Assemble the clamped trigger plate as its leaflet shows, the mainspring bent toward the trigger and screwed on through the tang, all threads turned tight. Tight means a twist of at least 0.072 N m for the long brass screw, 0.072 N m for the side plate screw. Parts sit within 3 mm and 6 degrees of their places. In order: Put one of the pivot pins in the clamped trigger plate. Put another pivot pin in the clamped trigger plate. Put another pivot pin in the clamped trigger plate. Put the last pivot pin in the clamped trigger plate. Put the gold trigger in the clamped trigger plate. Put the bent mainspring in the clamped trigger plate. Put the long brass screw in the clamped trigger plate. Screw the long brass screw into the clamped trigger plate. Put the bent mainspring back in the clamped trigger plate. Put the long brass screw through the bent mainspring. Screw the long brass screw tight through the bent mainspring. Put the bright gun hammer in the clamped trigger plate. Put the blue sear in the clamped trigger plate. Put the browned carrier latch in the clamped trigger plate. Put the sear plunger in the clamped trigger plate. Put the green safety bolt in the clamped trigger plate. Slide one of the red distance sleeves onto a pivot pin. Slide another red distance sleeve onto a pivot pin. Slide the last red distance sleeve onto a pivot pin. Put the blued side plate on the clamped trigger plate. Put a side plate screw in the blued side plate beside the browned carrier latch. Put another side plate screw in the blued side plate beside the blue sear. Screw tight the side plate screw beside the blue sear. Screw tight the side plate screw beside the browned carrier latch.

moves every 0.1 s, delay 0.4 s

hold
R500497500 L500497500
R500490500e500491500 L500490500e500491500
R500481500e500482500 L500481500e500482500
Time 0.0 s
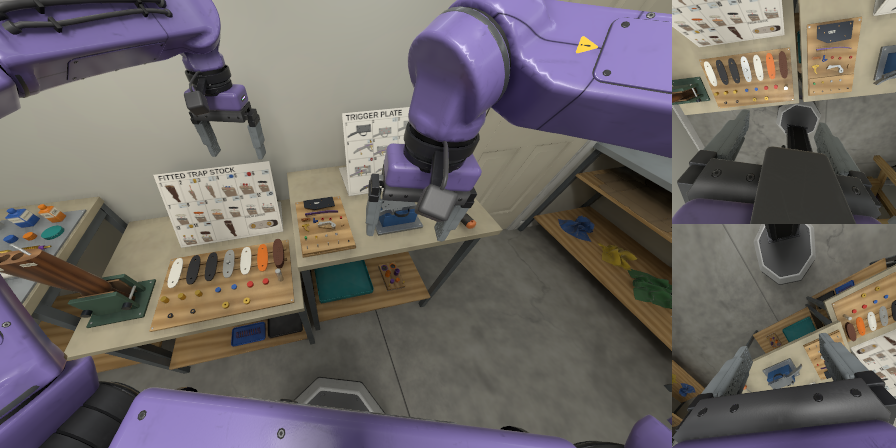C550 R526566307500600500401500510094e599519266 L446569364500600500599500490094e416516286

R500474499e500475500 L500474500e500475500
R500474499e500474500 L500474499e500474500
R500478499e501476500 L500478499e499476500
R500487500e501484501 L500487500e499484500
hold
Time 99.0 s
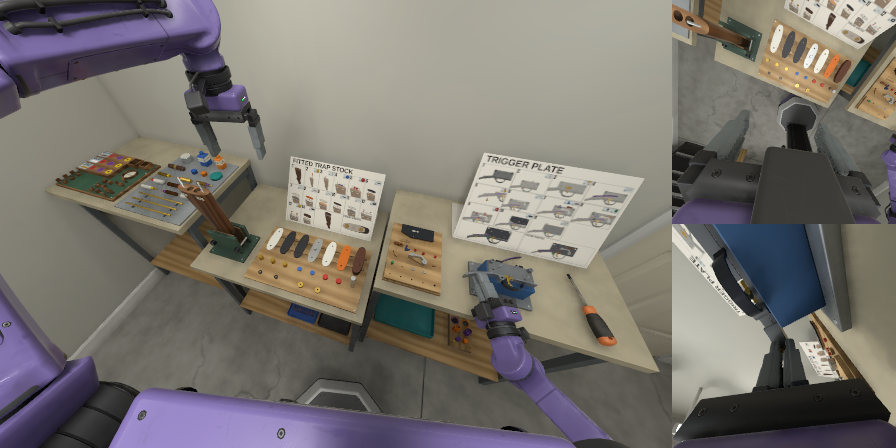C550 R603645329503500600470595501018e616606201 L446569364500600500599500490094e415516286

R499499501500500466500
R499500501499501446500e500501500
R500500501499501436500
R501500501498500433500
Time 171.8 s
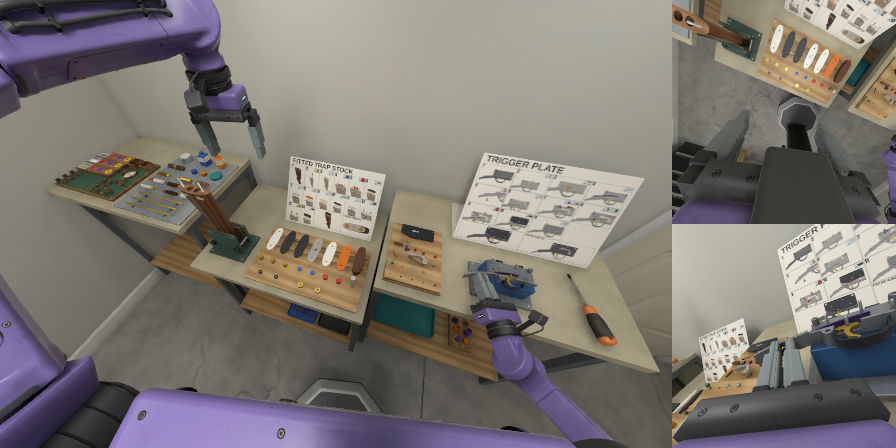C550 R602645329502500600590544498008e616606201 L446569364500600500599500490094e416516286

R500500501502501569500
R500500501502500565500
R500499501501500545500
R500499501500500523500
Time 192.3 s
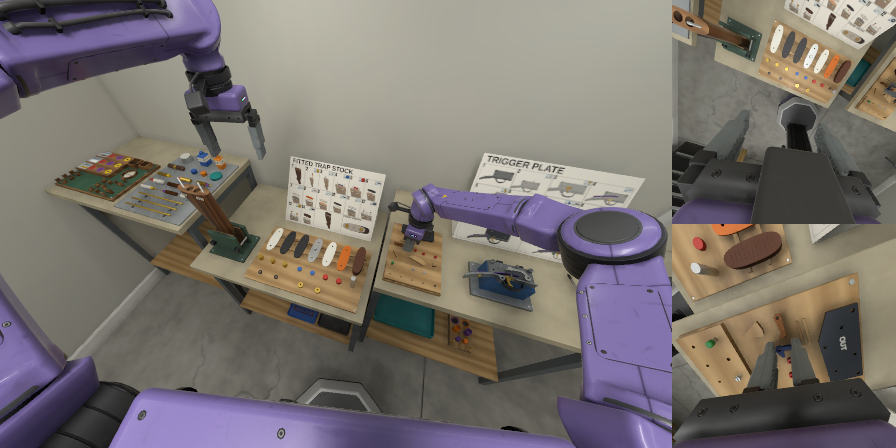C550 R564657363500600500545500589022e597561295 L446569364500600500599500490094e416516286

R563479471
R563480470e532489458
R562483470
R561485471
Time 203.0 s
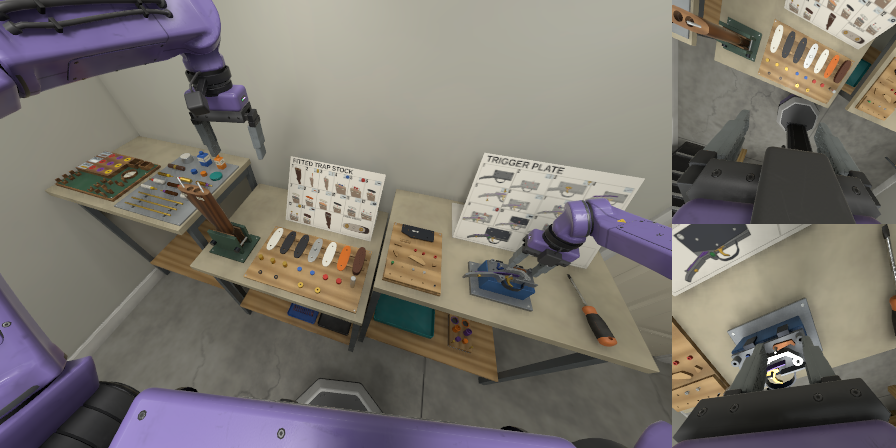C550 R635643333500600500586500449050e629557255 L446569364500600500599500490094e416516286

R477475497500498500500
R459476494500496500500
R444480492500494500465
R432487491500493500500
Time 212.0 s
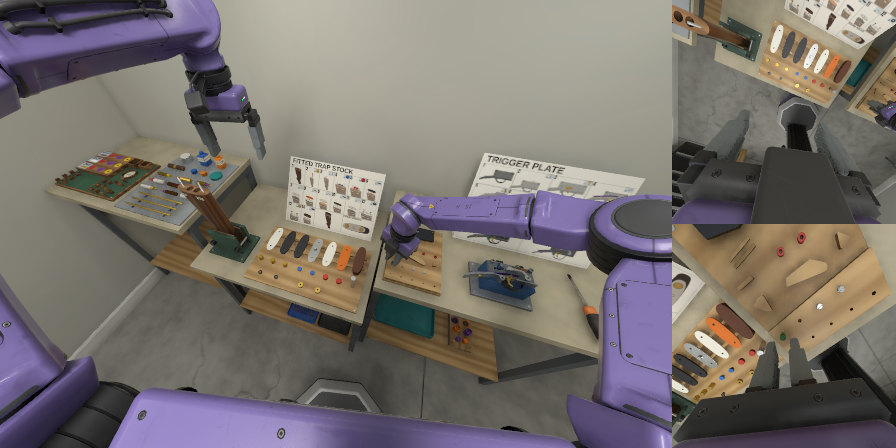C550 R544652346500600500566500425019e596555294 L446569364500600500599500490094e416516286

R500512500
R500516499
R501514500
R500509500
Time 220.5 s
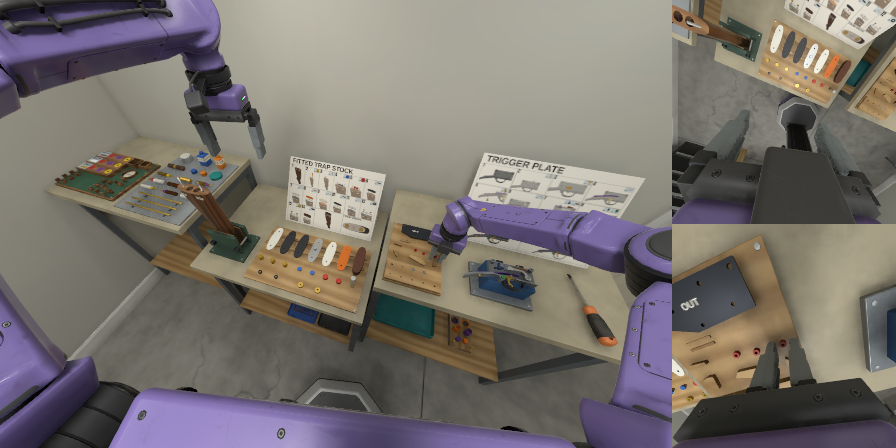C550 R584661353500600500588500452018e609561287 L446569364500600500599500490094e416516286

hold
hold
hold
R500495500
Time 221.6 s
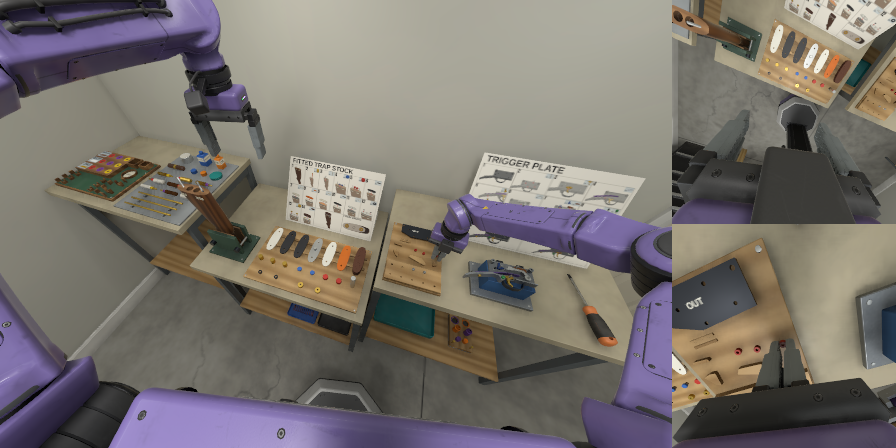C550 R585655352500600500587500451008e611558284 L446569364500600500599500490094e416516286

R563474473499517500500
R564479473499517500500
R559485475499516500500
R553491478499514500500
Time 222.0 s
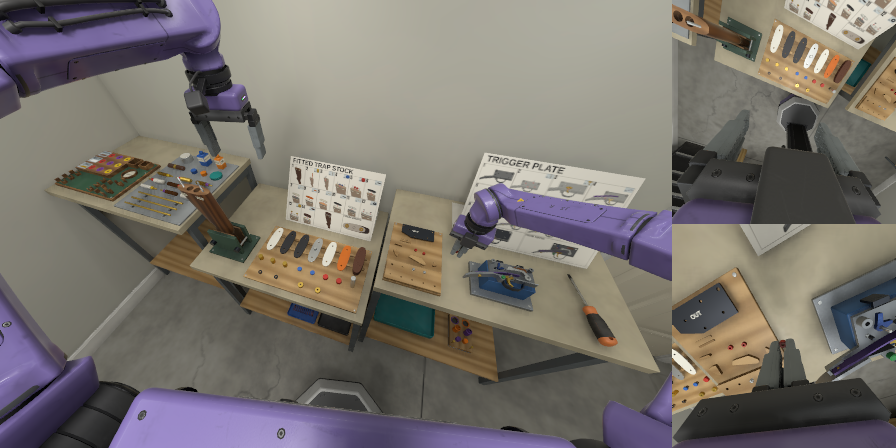C550 R601642345500600501579501438008e620552271 L446569364500600500599500490094e416516286

R543499482499511499500
R532504487499508499500
R519505492500505499500
hold
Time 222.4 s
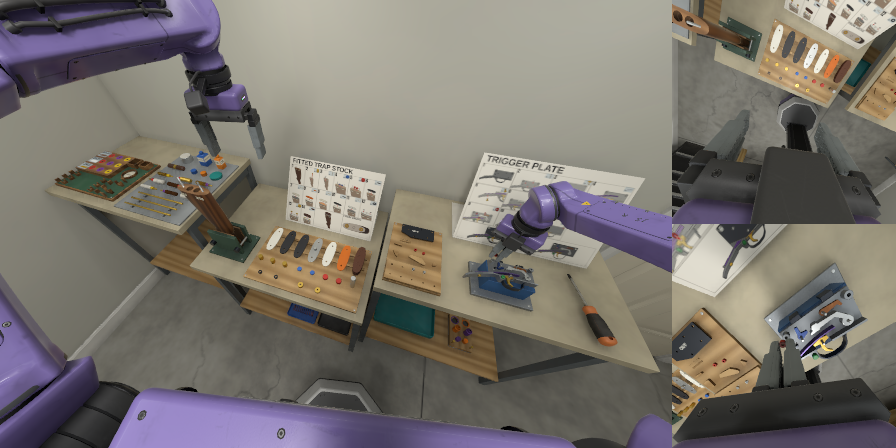C550 R620636338499600501567501426008e627553257 L446569364500600500599500490094e416516286

R502500499500501500500
hold
hold
R500506500
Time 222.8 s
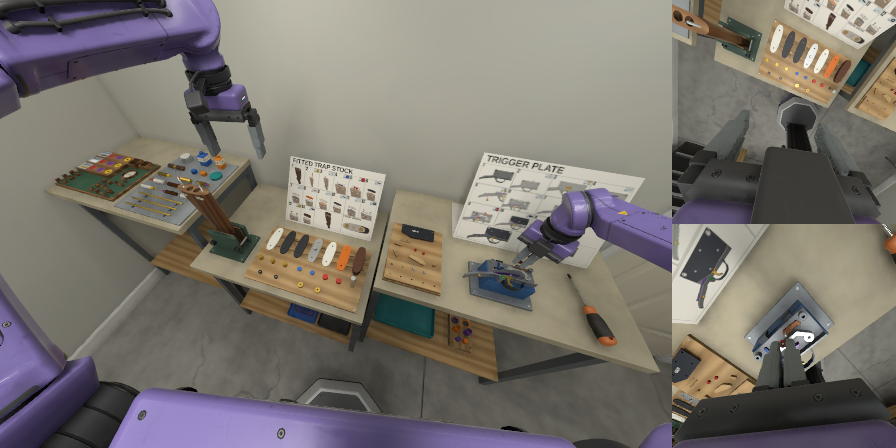C550 R630637333500600500560500420008e629555253 L446569364500600500599500490094e415516286

R500511500
R500512500
R500508501
R500507500
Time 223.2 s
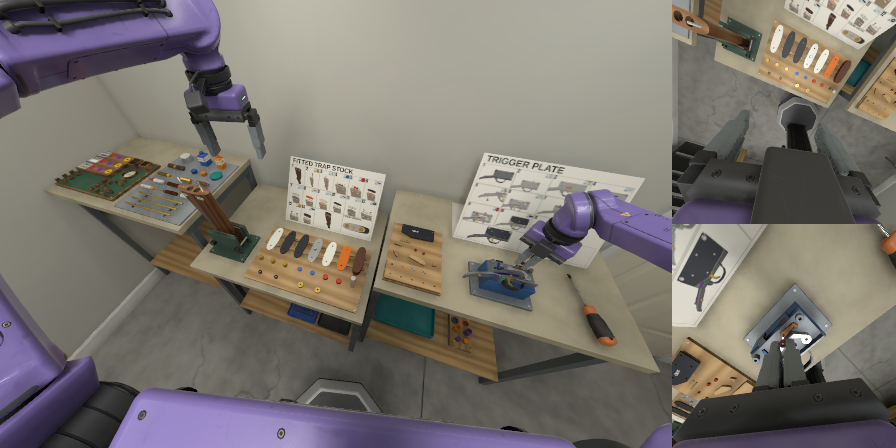C550 R631637333500600500559500420008e629555254 L446569364500600500599500490094e416516286

R500506500
hold
R500502500
hold
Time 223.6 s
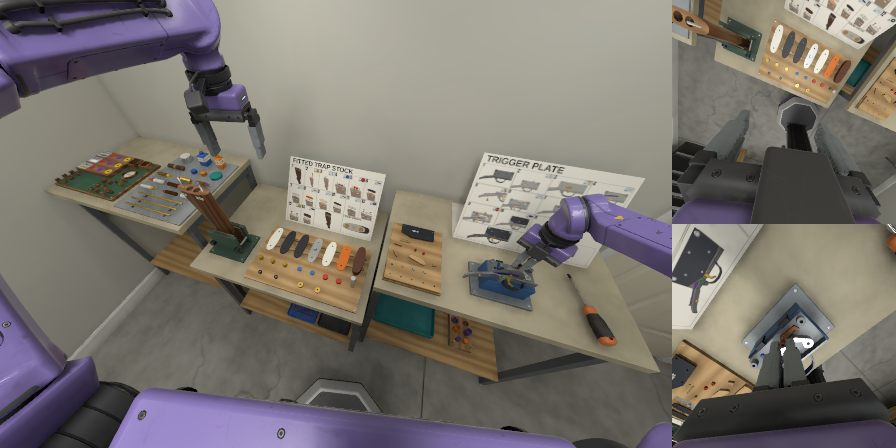C550 R630641333500600500559500420008e629556255 L446569364500600500599500490094e416516286

hold
hold
R500501500
R500502500
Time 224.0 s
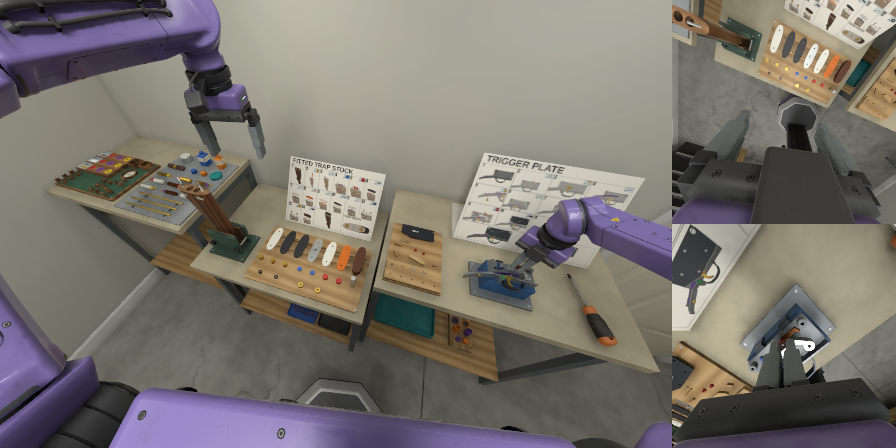C550 R631642333500600500559500420008e629557255 L446569364500600500599500490094e416516286

hold
R500501500500500500510
R499500500500500500505
hold
hold
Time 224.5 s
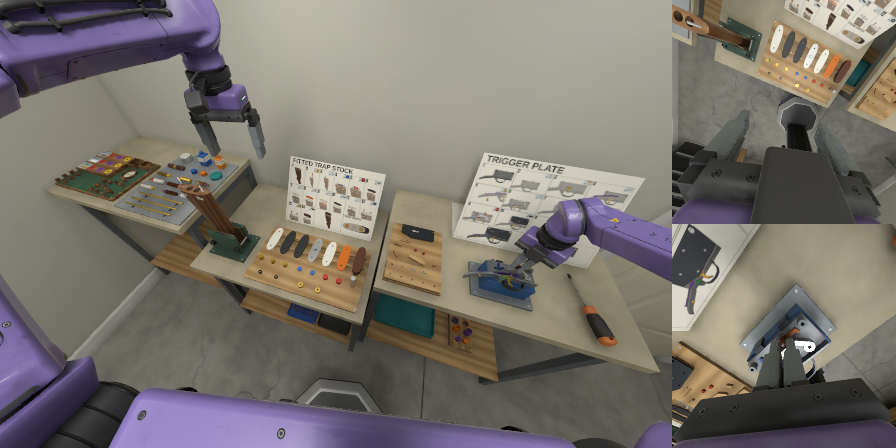C550 R631643333500600500559500420008e629557255 L446569364500600500599500490094e416516286

hold
hold
R500499500
R500494500
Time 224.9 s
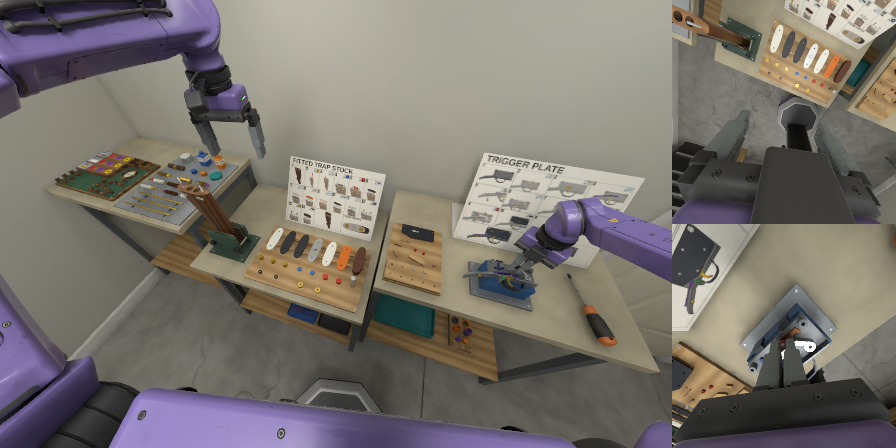C550 R630643333500600500559500420013e629557255 L446569364500600500599500490094e416516286

R498489500500498500500
R487485505500489500500
R473485511500477500500
R455492519500463500500
R442501525500452500505
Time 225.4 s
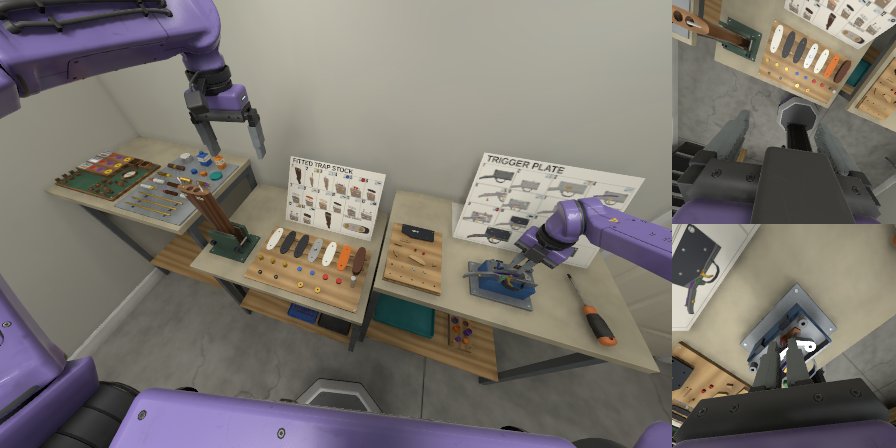C550 R630641333500600500560500420013e629556255 L446569364500600500599500490094e416516286

R434509528500445500500
R431514529500443500500
R431520529500443500500
R432523528501444501500
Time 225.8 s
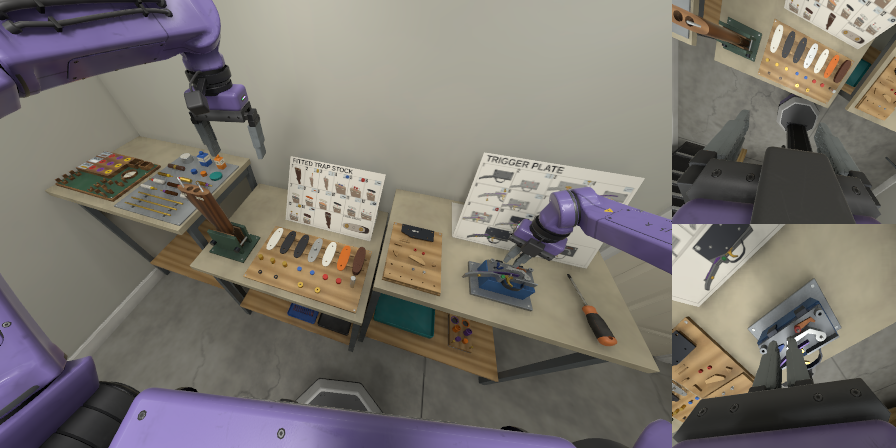C550 R620638338500600500581500441013e625553261 L446569364500600500599500490094e415516286

R437527526501448501500
R446528522501455501500
R459528517500467501500
R473526511500478501500
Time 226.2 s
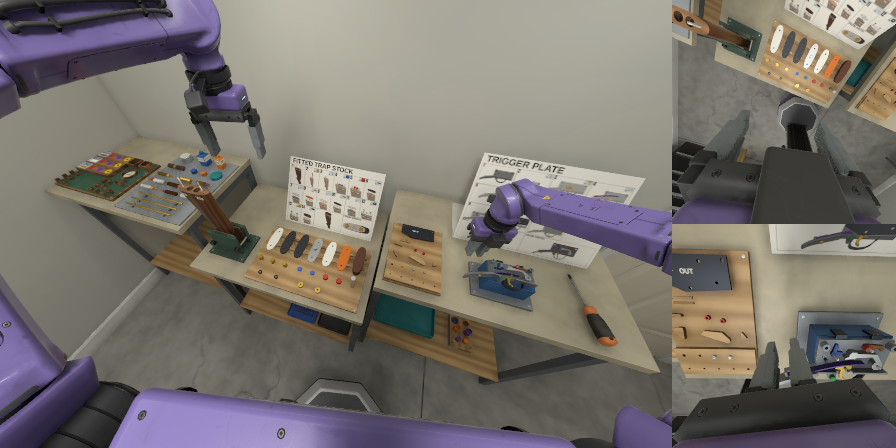C550 R594644349501600499599499514018e616552277 L446569364500600500599500490094e416516286

R486518506501488501500
hold
hold
hold
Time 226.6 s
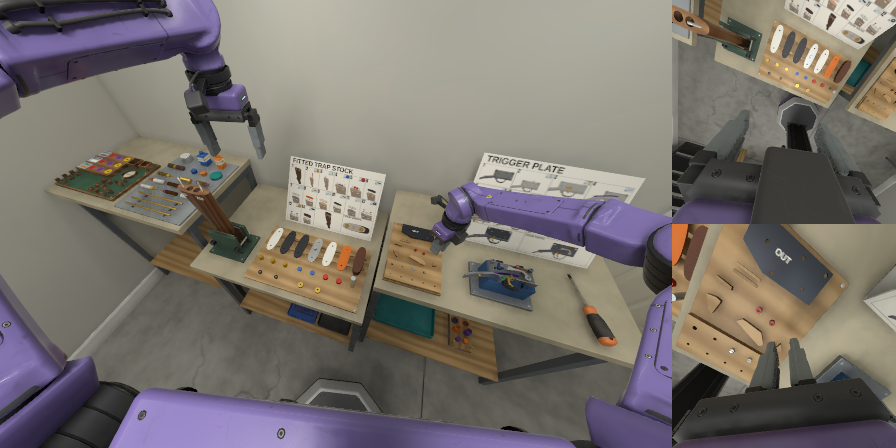C550 R579653355500600499585500553018e606558288 L446569364500600500599500490094e416516286

hold
R500506500
R500512500
R500516500
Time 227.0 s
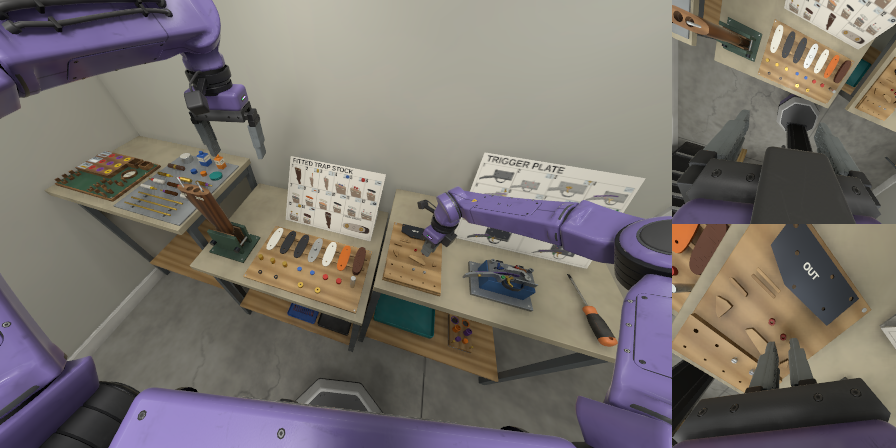C550 R576656356500600500580500560018e605559289 L446569364500600500599500490094e416516286

R501514500
R500509500
hold
hold
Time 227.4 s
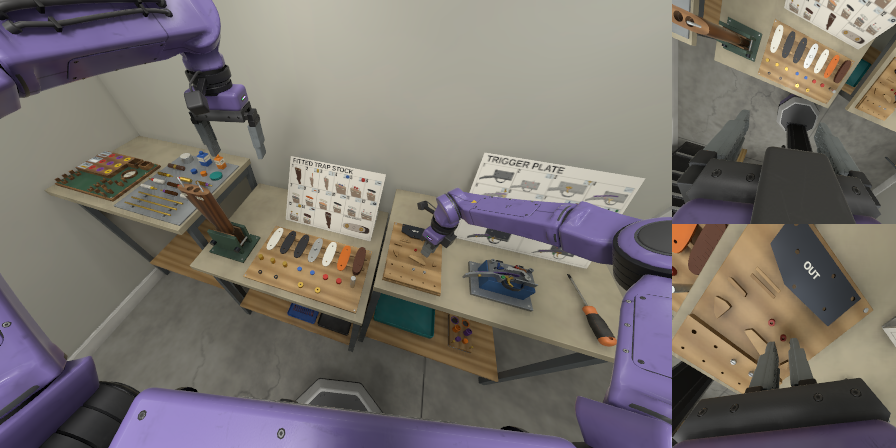C550 R576659356500600500580500559018e605561290 L446569364500600500599500490094e416516286

R500499500500500500482
hold
hold
hold
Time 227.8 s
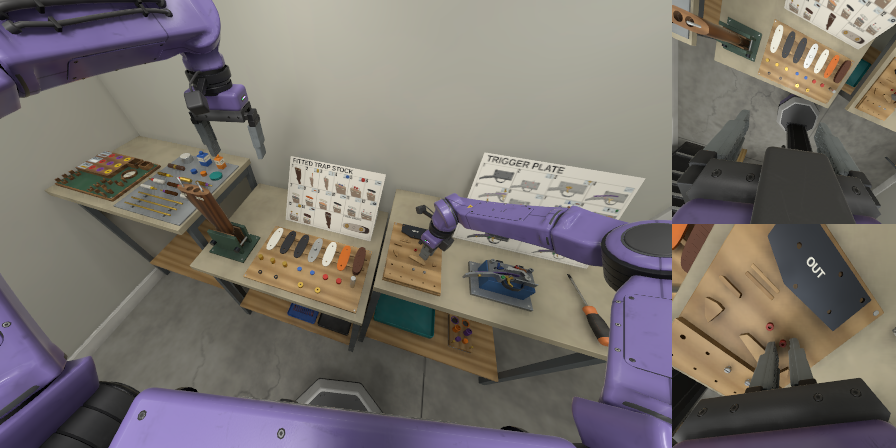C550 R576662356500600500580500559018e605562290 L446569364500600500599500490094e416516286

hold
hold
R500495500
R502490499
R508481496500502500500
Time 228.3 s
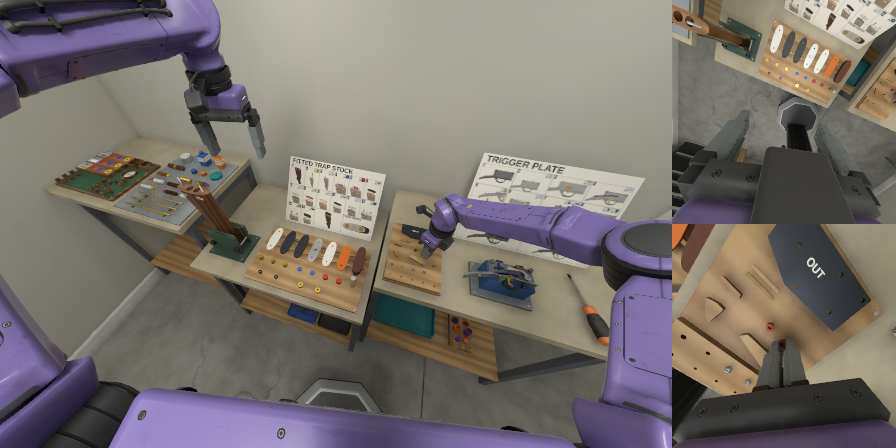C550 R576661356500600500580500559008e605562290 L446569364500600500599500490094e416516286

R517476490500505500500
R531470484500509500500
R542468477500512500500e527479468
R551468473499514500500
R554470471499515500500
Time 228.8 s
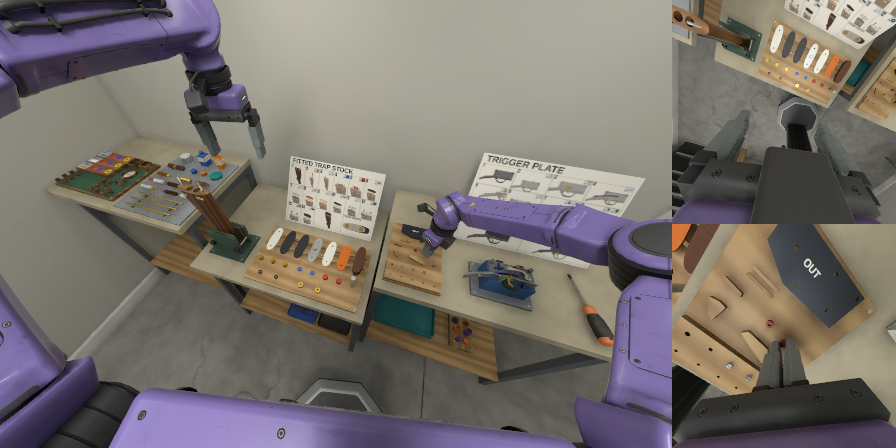C550 R579656355500600500582500558008e608559287 L446569364500600500599500490094e416516286

R556473470499516500500
R555475470499516499500
R552480472499515499500
R546485475499513499500
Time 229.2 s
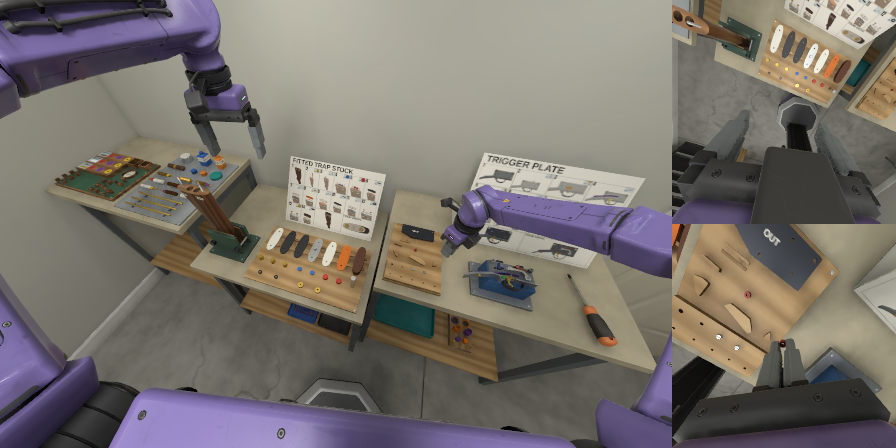C550 R595645346500600501590500544008e618552275 L446569364500600500599500490094e416516286

R537493481499511500500
R528499486499508500500
R517501492
R508501496500502499500
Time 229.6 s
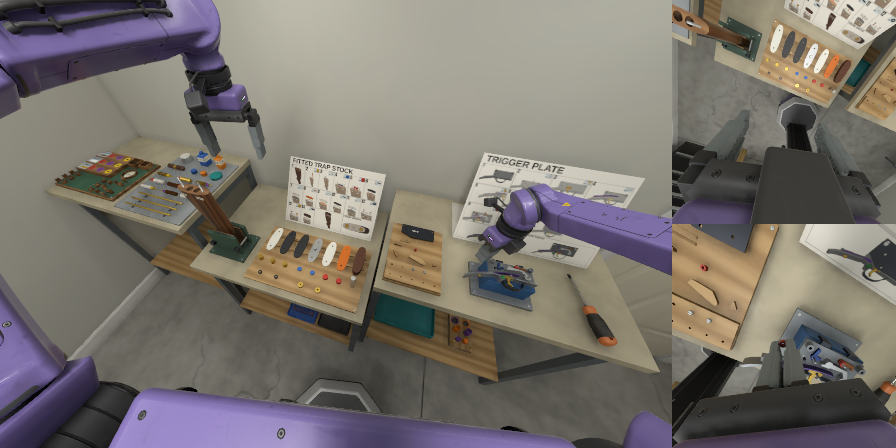C550 R611638338500600501596500529008e626552259 L446569364500600500599500490094e416516286

hold
hold
hold
R500505499
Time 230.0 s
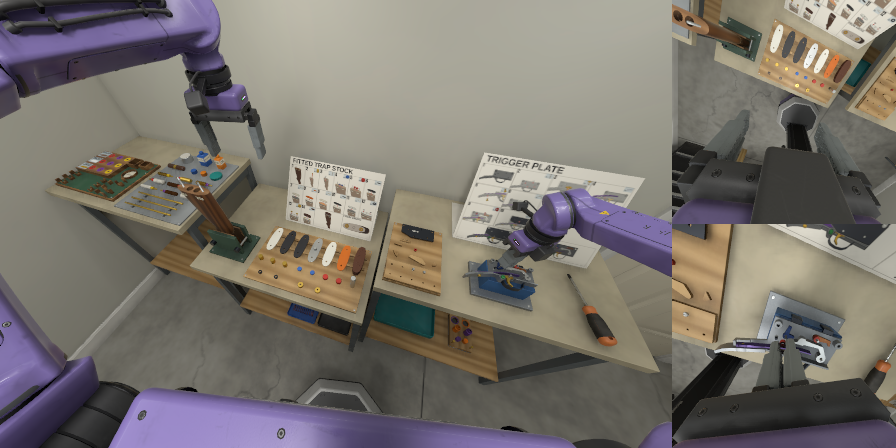C550 R620637333500600500598500520008e628553254 L446569364500600500599500490094e415516286

R500510499
R499512499
R499509500
R500507500
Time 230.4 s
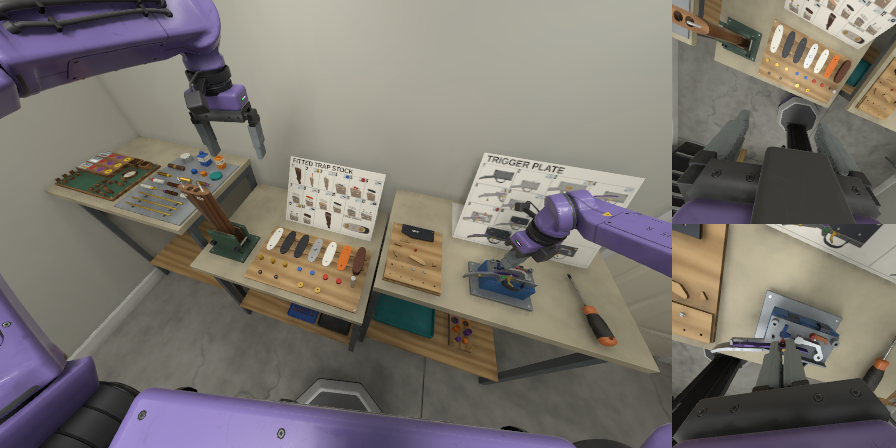C550 R620637333500600500598500520008e628554254 L446569364500600500599500490094e416516286

R500506500
R500504500
hold
R500501500
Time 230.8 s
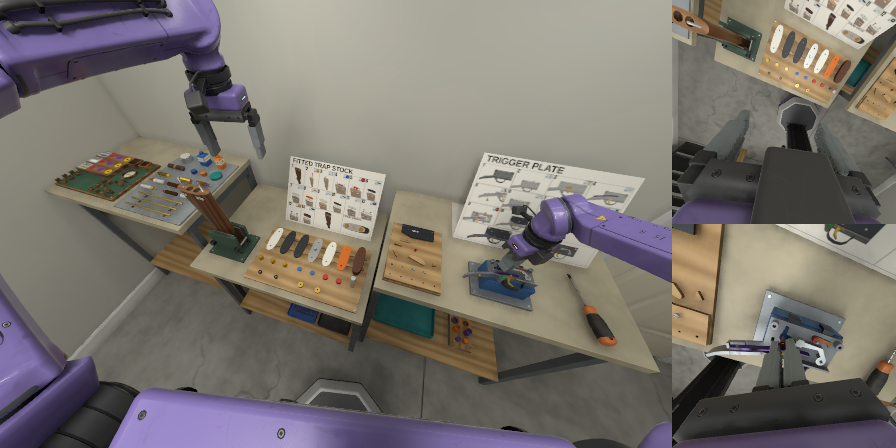C550 R620641332500600500598500520008e628554255 L446569364500600500599500490094e416516286

hold
hold
R500501500
R501502501
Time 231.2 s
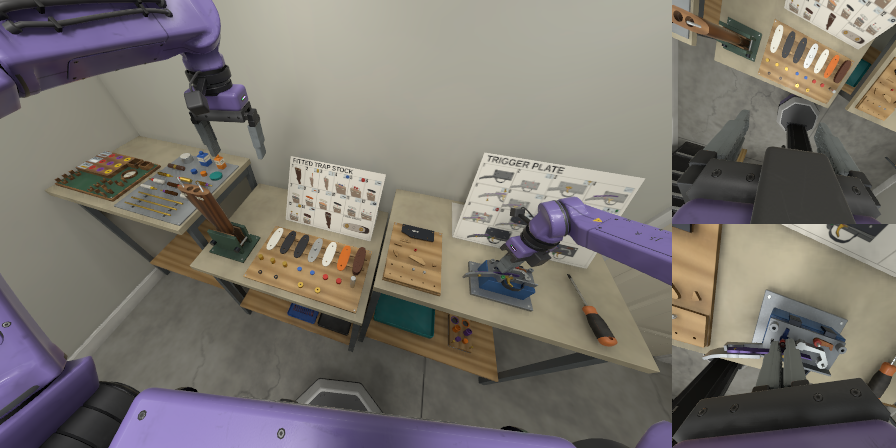C550 R620642333500600500598500520008e628555255 L446569364500600500599500490094e416516286

hold
R500501500500500500510
R500500500500500500505
hold
hold
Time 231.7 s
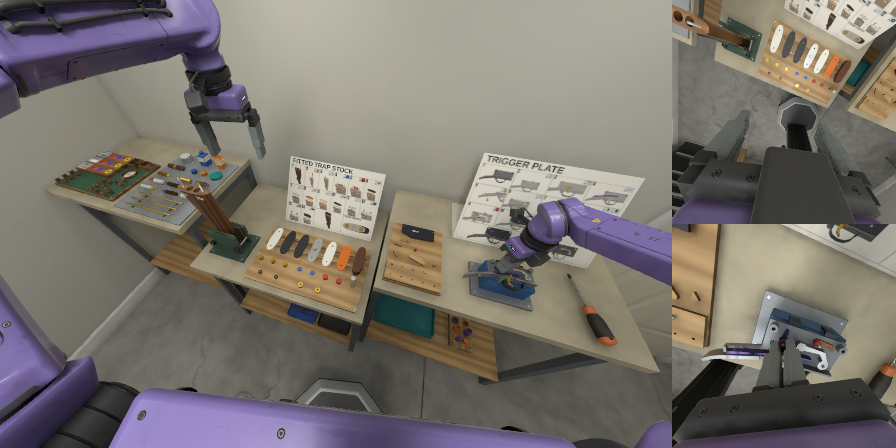C550 R621643333500600500598500520008e628555256 L446569364500600500599500490094e416516286

R500499500
R500494500
R498488501500499500500
R488486506500495500500
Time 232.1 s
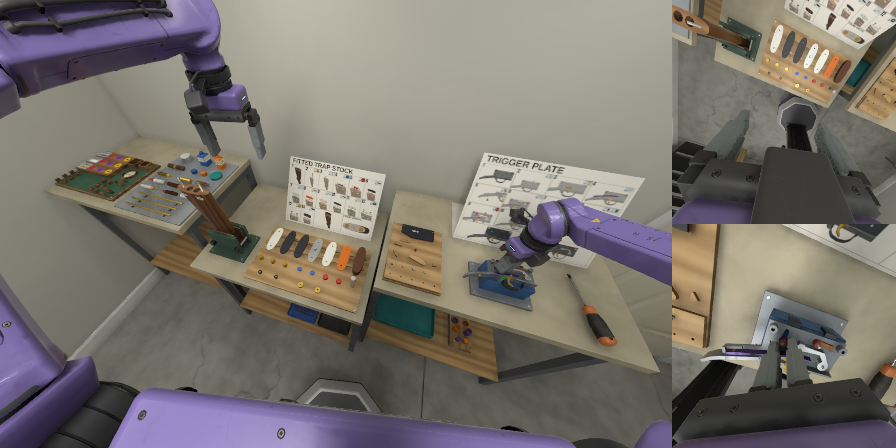C550 R621643333500600500598500520013e628555256 L446569364500600500599500490094e416516286

R475488513500489500500
R458496522500482500500
R446505529500476500505
R439513534500472500500
R436518535500471500500
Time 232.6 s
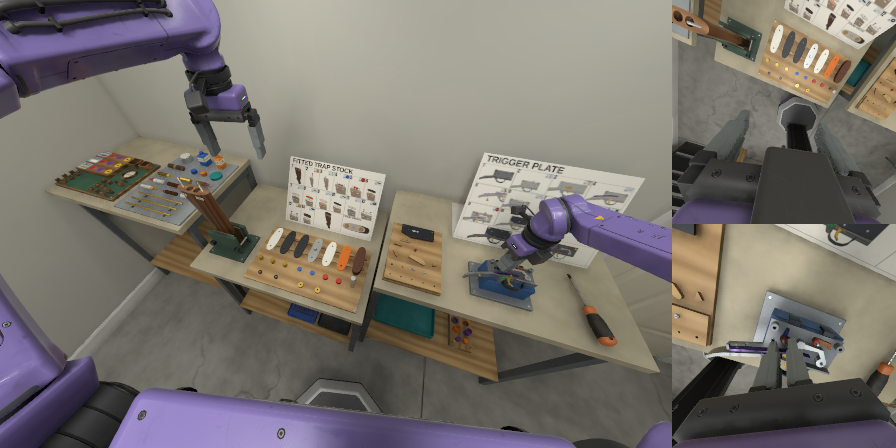C550 R618639334500600500597500523013e627553257 L446569364500600500599500490094e415516286

R436522535500471501500
R438524533500472501500
R444525530501475501500
R451524526501478501500
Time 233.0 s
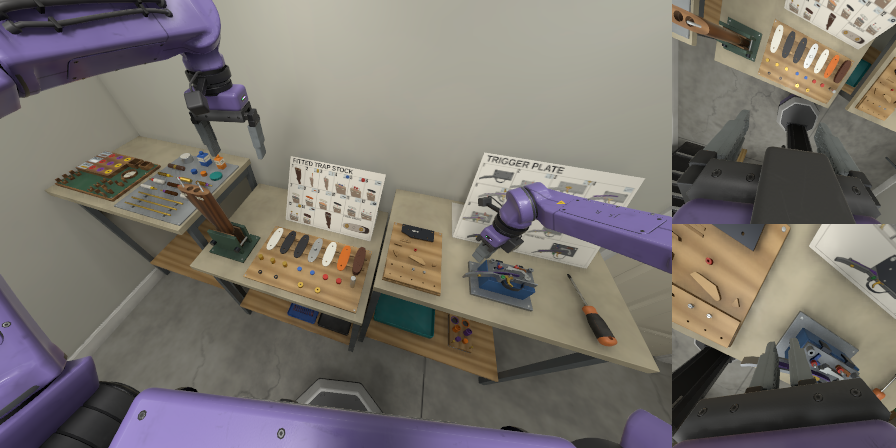C550 R601641344501600500587499550018e618551273 L446569364500600500599500490094e416516286

R463523520501483500500
R474520514501488500500
R486514508
R494507503501497501500
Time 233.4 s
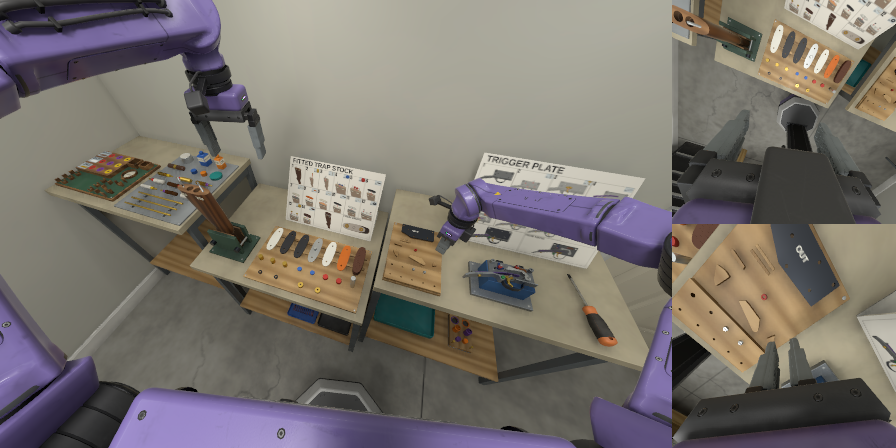C550 R578650356500600499564500577018e606556288 L446569364500600500599500490094e416516286

hold
R500500500
R500500500500500500500
hold
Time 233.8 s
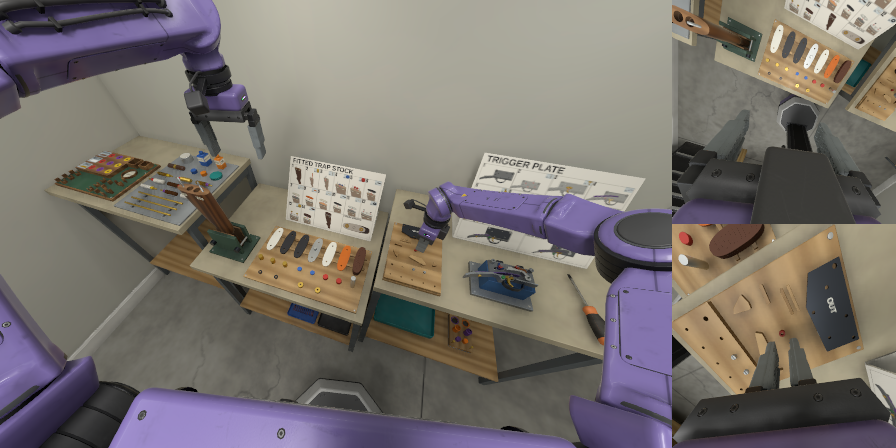C550 R571656360500600500555500583018e600560293 L446569364500600500599500490094e416516286

hold
R500506500
R500512500
R500515500
